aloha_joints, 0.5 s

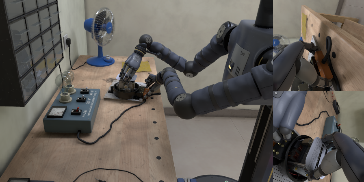R joints 19 36 6 103 -114 89 106, 535 -331 110, 42 -11 -90, 22 98 -1, 84, tips 11 -6 124, 19 92 125, 3 94 125, -14 96 121, -28 91 108. L joints 56 -15 -90 76 24 -46 -13, 434 -315 37, 63 -14 -76, 21 98 0, 82, tips 19 3 125, 25 -94 125, 8 -94 125, -10 -43 56, -22 -42 51. Torso joints 658. Camera 553 884 646, -5 -89 -45, -100 4 3
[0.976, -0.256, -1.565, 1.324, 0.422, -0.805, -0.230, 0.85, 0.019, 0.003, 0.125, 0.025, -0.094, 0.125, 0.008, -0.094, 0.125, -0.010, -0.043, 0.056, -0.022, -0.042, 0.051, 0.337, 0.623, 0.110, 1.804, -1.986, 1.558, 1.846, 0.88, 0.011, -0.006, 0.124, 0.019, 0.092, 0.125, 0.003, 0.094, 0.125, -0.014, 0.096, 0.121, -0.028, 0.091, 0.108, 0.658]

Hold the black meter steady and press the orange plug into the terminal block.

[0.967, -0.250, -1.561, 1.339, 0.398, -0.814, -0.217, 0.70, 0.019, -0.047, 0.119, 0.022, -0.068, 0.125, 0.006, -0.072, 0.122, -0.010, -0.043, 0.056, -0.022, -0.042, 0.051, 0.335, 0.619, 0.113, 1.802, -1.979, 1.560, 1.855, 0.73, 0.017, 0.045, 0.123, 0.020, 0.067, 0.125, 0.004, 0.080, 0.124, -0.012, 0.088, 0.122, -0.028, 0.091, 0.109, 0.658]
